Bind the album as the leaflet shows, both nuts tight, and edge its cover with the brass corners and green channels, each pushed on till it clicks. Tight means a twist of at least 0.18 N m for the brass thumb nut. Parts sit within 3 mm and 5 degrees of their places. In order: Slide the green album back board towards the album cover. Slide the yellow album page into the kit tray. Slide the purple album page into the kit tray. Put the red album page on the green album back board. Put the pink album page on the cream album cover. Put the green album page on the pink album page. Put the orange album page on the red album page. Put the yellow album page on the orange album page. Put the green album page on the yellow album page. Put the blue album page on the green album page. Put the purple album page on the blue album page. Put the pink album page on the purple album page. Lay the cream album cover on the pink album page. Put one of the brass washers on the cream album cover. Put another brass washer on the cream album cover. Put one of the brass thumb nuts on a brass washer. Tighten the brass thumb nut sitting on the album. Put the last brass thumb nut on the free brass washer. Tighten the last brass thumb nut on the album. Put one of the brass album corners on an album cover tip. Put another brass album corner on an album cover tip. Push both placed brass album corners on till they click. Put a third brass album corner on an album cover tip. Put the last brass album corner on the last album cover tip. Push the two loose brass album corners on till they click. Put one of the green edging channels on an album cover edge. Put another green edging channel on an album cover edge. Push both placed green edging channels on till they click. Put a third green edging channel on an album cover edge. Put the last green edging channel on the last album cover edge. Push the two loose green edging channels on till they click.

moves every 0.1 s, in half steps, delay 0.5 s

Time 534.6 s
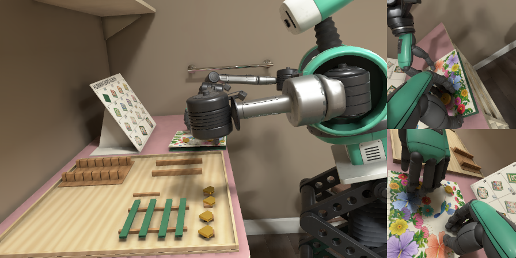C515 R500584570499600500426499433010t515533625i521558626m504560625r487560622l472562609e599544599 L518585536500600501506501400046t515484624i521426625m504420626r486416622l472420609e507537428

L480504471
L509502486
L526504498i500506500
L533504502i500509500e499492502
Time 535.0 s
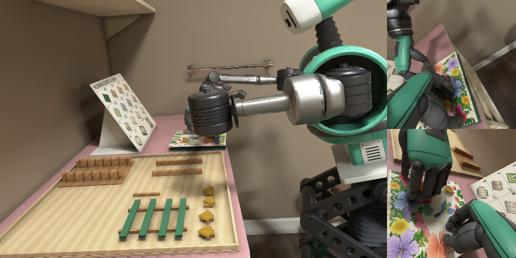C515 R500584570499600500426499433010t515534625i521559626m504560625r487560622l472562609e599544599 L513585540500600500506500400046t515484624i521423625m504423625r488423621l472420609e507537430

L539504502i500509500
L539504502i500507499m501508499
L530506512i500500499m501510499
L515506526i500498500m500508499r501506500
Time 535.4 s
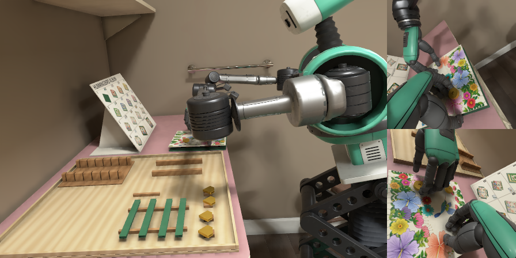C515 R500584570499600500426499433010t515534624i521559626m504560625r487560622l472562609e599544599 L510585536500600501506501400050t515484624i521415626m504422625r488422621l472420609e507538426

L484504531m500501500r501507500
L450504520i500498500m500498500
Ri501505500 L440504498i500499500r500501500
L453504475r500499500
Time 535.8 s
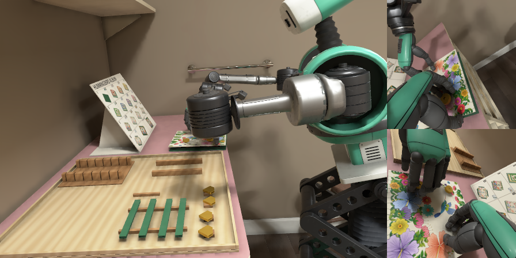C515 R500584570499600500426499433010t515534624i521559626m504560625r487560622l472562609e599544599 L517585536500600501506501400048t515484624i521425625m504418626r486416621l472420609e507537427

L479502473
Ri500503501 L509502486e497492482
L524504497i500505500
Rt499492501 L533504502i500508500
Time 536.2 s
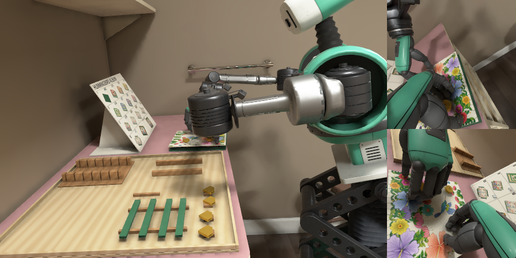C515 R500584570499600500426499433010t515534624i521559626m504560625r487560622l472562609e599544599 L513586540500600500506500400046t515484624i521423625m504423625r488423621l472420609e507538430

Ri500502501 L539504502i500509500
Rt499492502 L539504502i500507499m501507499
Ri500502502 L530506512i500501500m501509499
L515506526i500498500m501508499r501506500
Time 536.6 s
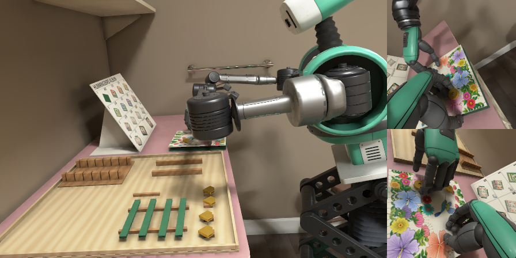C515 R500584570499600500426500433010t516536624i521561625m504560625r487560622l472562609e599544599 L511585536500600500506500400051t515484624i521416626m504421625r488422621l472420609e506537426

Rt499494502 L485504529m500502500r501507500
L450502520i500498500m500499500
Ri500504501 L439504500r501500500
L453504477m500498500r500499500e498498472
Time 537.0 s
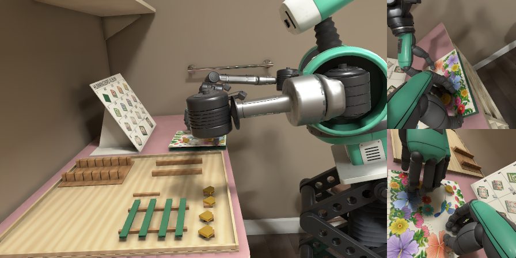C515 R500584570499600500426499433010t516534624i521560625m504560625r487560622l472562609e599544599 L518585536500600501506501400046t515484624i521426625m504420625r486416622l472420609e506537428

L480502471
L509502484
L526504498
L533504502i500509500
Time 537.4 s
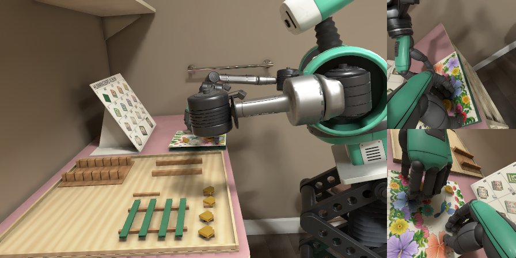C515 R500584570499600500426499433010t515534624i521559626m504560625r487560622l472562609e599544599 L513586540500600500506500400046t515484624i521423625m504424625r487423622l472420609e507538430

L539504504i500510500
L541504502i500507499m501508499
L532506512i500501500m501510499
L515506526i500498500m501508499r502506499
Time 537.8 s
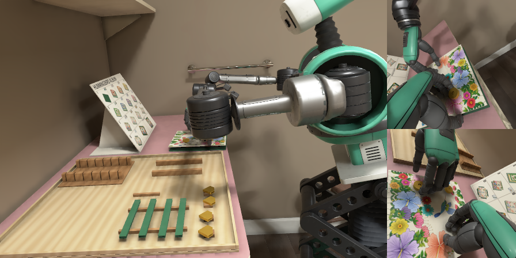C515 R500584570499600500426499433010t515534624i521559625m504560625r487560622l472562609e599544599 L511586536500600501506501400051t515484624i521415626m504421625r488422622l472420609e507537426

L480504529i500497500m500501500r502507499
Ri500504501 L440502519i500497500m500498500e500496513
L434504509t500498500r499500500e501496504
L461504504r499499500
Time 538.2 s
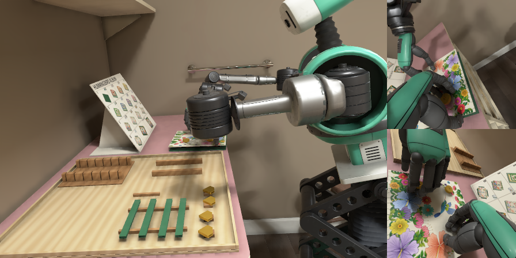C515 R500584570499600500426499433010t515534624i521559625m504560625r487560622l472562609e599544599 L518585536500600501506501400046t515484624i521426625m504421625r486416622l472420609e507537428

Rt499494501
hold
hold
hold
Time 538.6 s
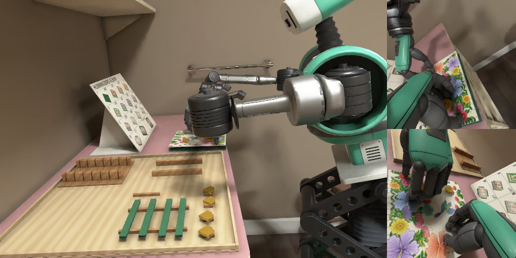C515 R500584570499600500426499433010t515534624i521559625m504560625r487560622l472562609e599544599 L514586540500600500505500400046t515485624i521423625m504424625r488423621l472420609e507537431

hold
hold
hold
L493504483
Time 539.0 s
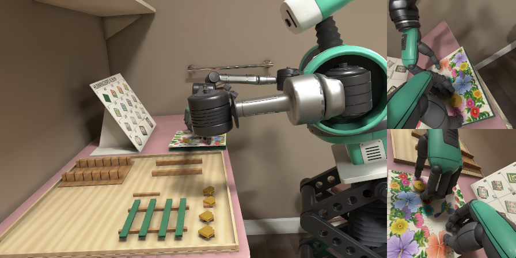C515 R500584570499600500426499433010t515534624i521559625m504560625r487560622l472562609e599544599 L509586540500600500506500400047t515484624i521422625m504423625r487422621l472420609e507537431

L491504468
L504504474
L521504492i500503500
Rt499495502 L531504501i500508500
L537504503i501511500
L541504502i501510500
L536504505i500504500m501509499
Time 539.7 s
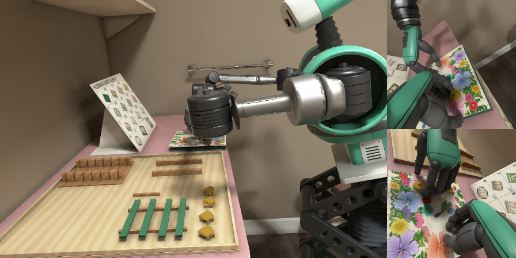C515 R500584570499600500426499433010t515534624i521559625m504560625r487560622l472562609e599544599 L509586536500600500506500400049t515484624i521417626m504423625r487422621l472420609e507538426

L522504517i500499500m501510499r502504500
L501504530i500497500m500505500r503508500
L464504527i500497500m500499500r502507500e500494521
L438504512r500502500
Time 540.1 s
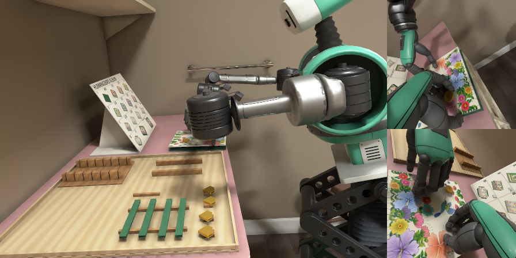C515 R500584570499600500426499433010t515535624i521560625m504560625r487560622l472562609e599544599 L515586536500600501506501400050t515484624i521423626m503415626r487420621l472420609e507538426

L442504486r499499500
L465504470
Rt499493501 L496504478
L517504493
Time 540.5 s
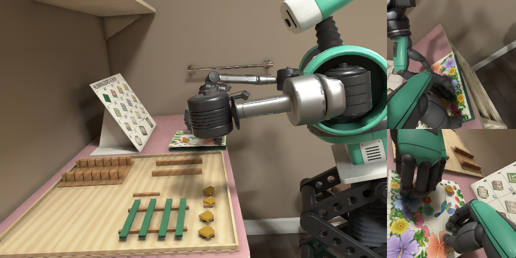C515 R500584570499600500426499433010t515535624i521560625m504560625r487560622l472562609e599544599 L518586539500600500506500400045t515485625i521424626m504425625r488422622l472420609e507537431

L529504501i499508499
L537504501i500510499
L541504502i500510499m501505500
L538504506m502509499
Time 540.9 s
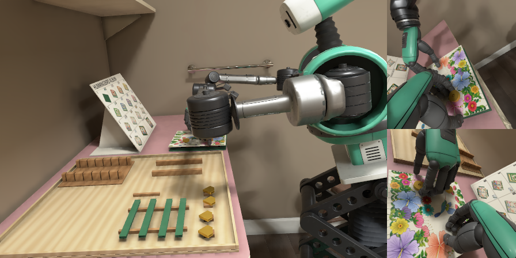C515 R500584570499600500426500433010t515535624i521560625m504560625r487560622l472562609e599544599 L509586537500600500506500400048t515484624i521419626m504422625r487422622l472420609e507538427

L526504519i500499501m501511499
L506504529i500497501m501508499r503506499e501494530
L467504525m500501500r502507499e502494521
L438504512i500498500m500497500r501501500
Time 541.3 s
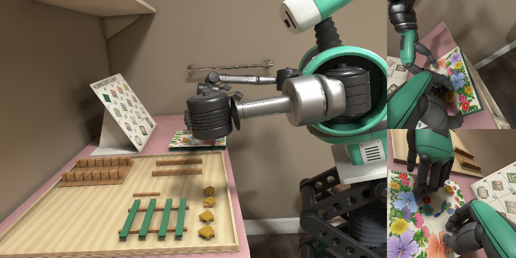C515 R500584570499600500426499433010t515534624i521559625m504560625r487560622l472562609e599544599 L515586536500600501506501400050t515484624i521423625m503414626r487421622l472420609e507538426

L443504486
Rt499495502 L465504470r500499500
L496504478
Ri501504502 L517504493
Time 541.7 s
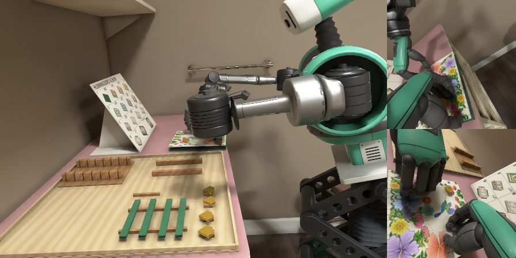C515 R500584570499600500426499433010t515534624i521559625m504560625r487560622l472562609e599544599 L519586539500600500506500400047t515486625i521424625m504425625r487421622l472420609e507537430

L529504501i500508500
L537504501i500510499
Rt499494501i500504501 L541504502i500510499m501505500
L540504506i500504499m502509499
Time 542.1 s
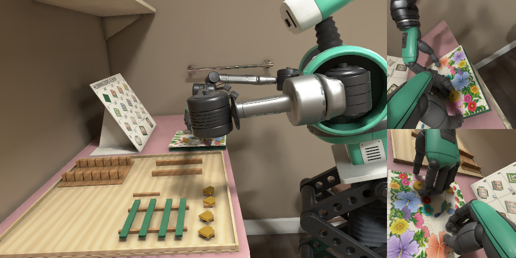C515 R500584570499600500426499433010t515534624i521560625m504560625r487560622l472562609e599544599 L509586536501600500505500400049t515484624i522416626m504422625r488422621l472420609e507538426

L528504519i500499501m502512499r501501500e500494521
Ri500505501 L509506530i500497501m501510498r502504500
Rt499495501 L462504526m500504499r502505500
Ri500505501 L431504514i500497500m500498500
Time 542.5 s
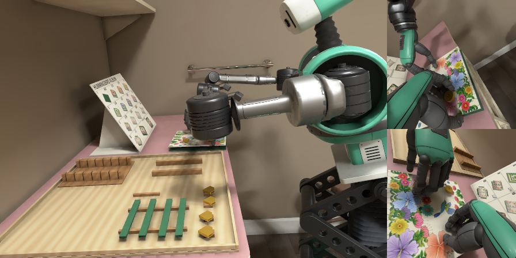C515 R500584570499600500426499433010t516534625i522559626m504560625r487560622l472562609e599544599 L514586536500600501506501400050t515484624i521423625m502414626r488422621l472420609e507538426

L444504505m499496501r501500500
Lr500499500
Lt499499500
hold
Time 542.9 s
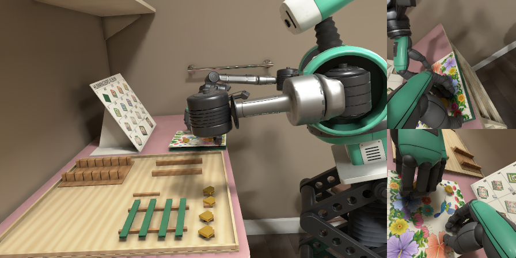C515 R500584570499600500426499433010t515534624i521559625m504560625r487560622l472562609e599544599 L518586539500600500506500400048t515488625i521425625m505426625r487421622l472420609e507537431

L497504503500498500500t499497500i500503500m500503500r500503500l500504500
L499504504500484500500t500495500i500505500m500505500r500505500l500506500
L502504507500470500500t500495500i500505500m500505500
L504504508500464500500i500502500m500501500r500504500e500486506
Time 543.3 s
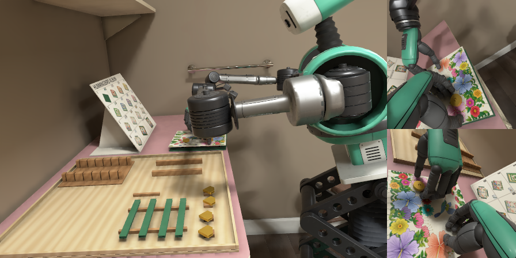C515 R500584570499600500426499433010t515534624i521560625m504560625r487560622l472562609e599544599 L509586540501600500506500400047t516484625i521422625m504423625r488422622l472420609e507538431

L504504508499464497500t501489498i500505499m500503499
L502502507499462497500t502482496i500509498m500505499
L500502508500462500500t502482496i500510498m500506499
L500502506499462502500t500507502i500497501m500499501
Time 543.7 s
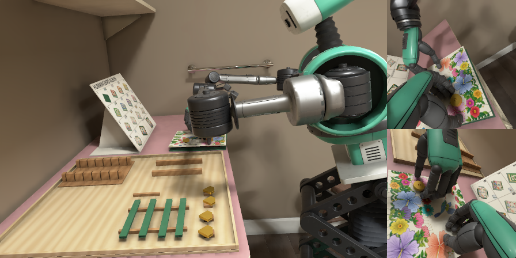C515 R500584570499600500426499433010t515534624i521560625m504560625r487560622l472562609e599544599 L509586540500600500513500401041t514482625i521425625m504426625r488425622l472424609e507537431

L498502506500464500500t500509502
L498504508498464499500t501510502i500493502
L496504505498462499500t500504500i500498500e502494526
Rt499495502 L497504503498462499500
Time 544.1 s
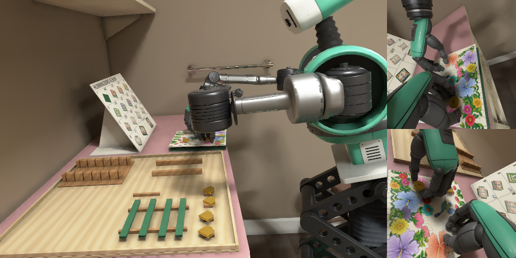C515 R500584570499600500426499433010t515534624i521560625m504560625r487560622l472562609e599544599 L511586541501600500540500408024t515471623i521433624m504430625r488428622l472426609e507535433

Ri500504502 L495504503498462499500t500499500
L497504503498462499500
L497504503500464500500t500499500
Rt499494501 L497504503498464499500
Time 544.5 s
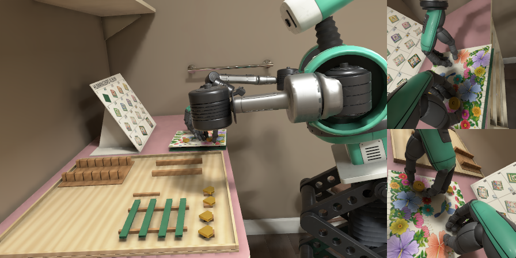C515 R500584570499600500426499433010t515534624i521560625m504560625r487560622l472562609e599544599 L511585541500600500564500423036t515479625i521428626m504429626r488428622l472426609e508535438

L496504505498464499500e511496533
L496504505498462499500
Ri500505501 L497504503498466499500
L497504503498478499500
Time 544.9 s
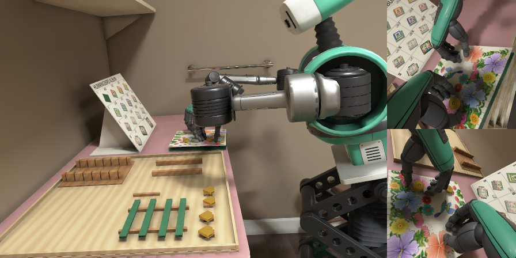C515 R500584570499600500426499433009t515535625i521559626m504560625r487560622l472562609e599544599 L511585541500600500583500444036t515479625i521428625m504428626r488428622l472426609e509535444

hold
Ri500505501
Rt499494501 Lm500500499
Ri501505501
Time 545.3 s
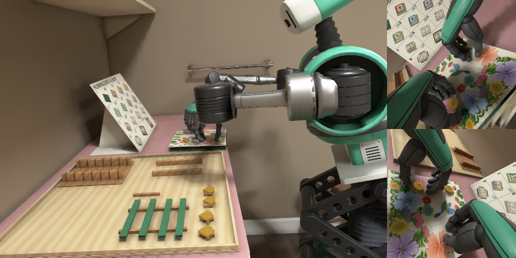C515 R500584570499600500426499433010t515534625i521559626m504560625r487560622l472562609e599544599 L511585541500600500595500468035t515478625i521428625m504428626r488428622l472426609e511535450

L496502501
hold
L494500500m500500501
L494500500
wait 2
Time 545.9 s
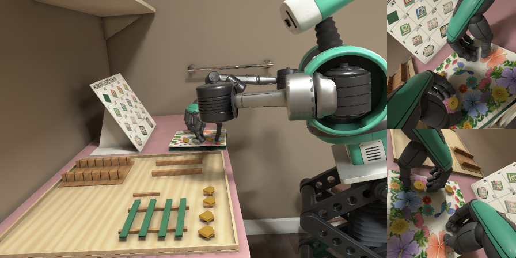C515 R500584570499600500426499433010t515534624i521560625m504560625r487560622l472562609e599544599 L511585541500600500597500474035t515478625i521428625m504429625r488428622l472426609e512535451

hold
Ri500505502 Lt500494500i500504500m500506500r500505500l500506500
hold
Li500504500m500506500r500505500l500505500
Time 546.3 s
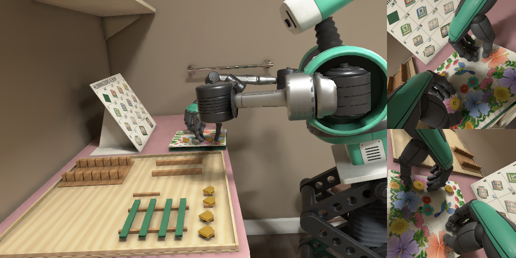C515 R500584570499600500426499433010t516534624i521560625m504560625r487560622l472562609e599544599 L511585541500600500597500474035t515478625i521428625m504428625r488428622l472426609e512535451

Li500504500m500506500r500505500l500505500
Lt500500499i500504501m500506500r500505500l500505500
Li500504500m500506499r500505500l500505500
Li500505500m500506500r500505500l500505500
Li500507499m500506499r500505500l500504500
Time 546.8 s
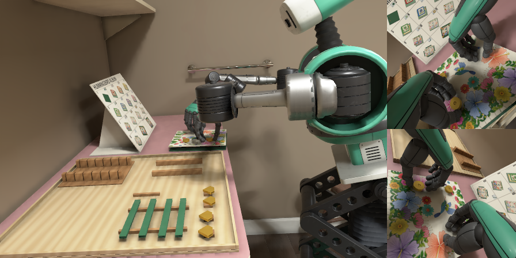C515 R500584570499600500426499433010t515534624i521559625m504560625r487560622l472562609e599544599 L511585541500600500597500474026t515474625i521432625m504434626r488433622l472431609e512535451

Lt501494499i500504499m500501499r500505500l500505500
Rt499495501i500506501 Lt502479494i499510496m501504497
Rt499496501 Lt504466487i499516493m501507496
Rt499496502 Lt505464484i499519492m501509495
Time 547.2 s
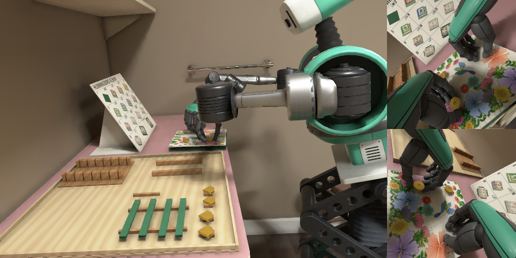C515 R500584570499600500426499433010t515534624i521559625m504560625r487560622l472562609e599544599 L511585541500600500597500474021t515474624i521436626m504440625r488438622l472436609e512535451

Lt505468487i499519493
Ri500505502 Lt506465484i498523491m500512495r500502500l500502500
Lt507463482i498524490
Lt508461481i498526489m501513495r500503500l501503500
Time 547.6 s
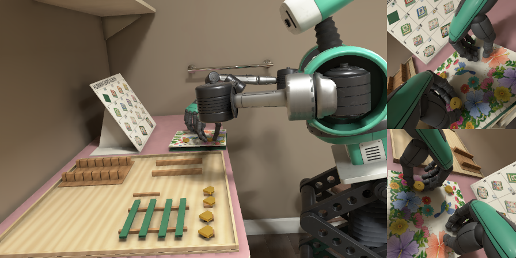C515 R500584570499600500426499433010t515534624i521559625m504560625r487560622l472562609e599544599 L511585541500600500597500474017t514472623i521438625m504442625r488444622l472442609e512535451

Rt499493501i500504501 Li497527489
L496502505500508500500
L496502505500520500500
L496502505501530498500
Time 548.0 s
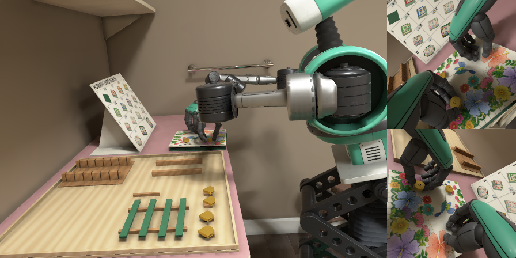C515 R500584570499600500426499433009t515536625i521561625m504560625r487560622l472562609e599544599 L511585540500600500597500474014t513469623i521437625m503443624r488445622l472443609e512535450

L496502507501534498500t508462481i495528487m500509496e490494472
L496502507501536498500e490494472
L498502508500536500500e492496472
L498502508500536500500
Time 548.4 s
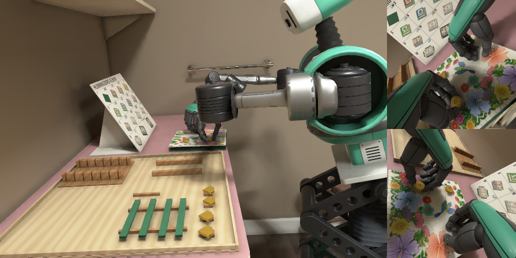C515 R500584570499600500426499433010t515535624i521560625m504560625r487560622l472562609e599544599 L511585540500600500596500471012t513468623i524438626m504445624r488447622l473445609e511535450

L498502508501536498500m501505497
L498502508501536498500
L498502508501536498500
Ri501505502 L500502508501528498500
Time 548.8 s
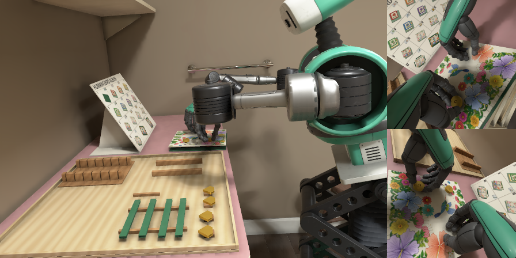C515 R500584570499600500426500433010t515534624i521559625m504560625r487560622l472562609e599544599 L510585540500600500584500446011t517469623i523437626m504448624r488447622l473445609e509534443

hold
L502502507500506500500
Lt501461480i496530486m500504498
hold
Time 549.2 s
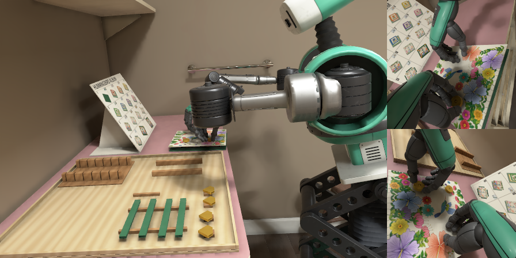C515 R500584570499600500426500433010t515534624i521559625m504560625r487560622l472562609e599544599 L510585540500600500568500427011t519469624i523437626m504448624r488447622l473445609e508535437

L500502508501508498500
L500502508501518498500
L500502506501526498500e497496489
L500502506500530500500
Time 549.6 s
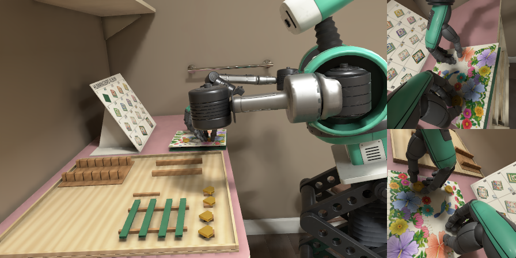C515 R500584570499600500426499433010t515534624i521559625m504560625r487560622l472562609e599544599 L510585540500600500564500423011t519469624i523437626m504448624r488447622l473445609e507535436

L500502506500526500500
Lt501462481
Ri500506501
hold
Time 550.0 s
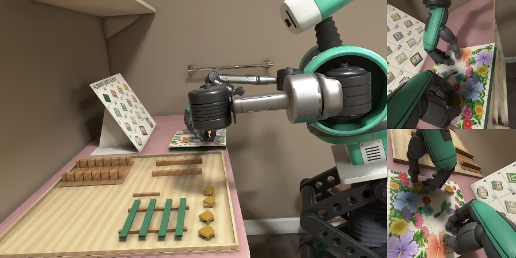C515 R500584570499600500426499433010t515534624i521559625m504560625r487560622l472562609e599544599 L510585540500600500556500417011t518468623i523437626m504448624r488447622l473445609e507535435

Rt499495501
Rt499495502i500506502 L500502506499508497500
L500502506499520497500
L502500507500528500500t500462481m501503498
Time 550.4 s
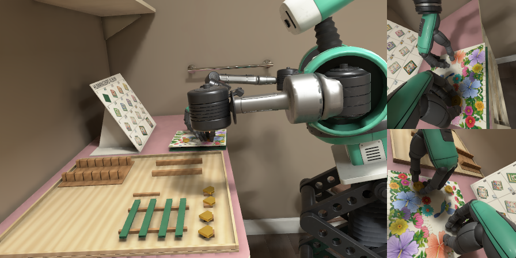C515 R500584570499600500426499433010t515534624i521559625m504560625r487560622l472562609e599544599 L510585540500600500546500411011t518468623i523436626m504448624r488447622l473445609e507535433

L502500507500530500500
L502502507501524498500
Rt499494501 L502502507501514498500
Lt499463481i497532485m500503499
hold
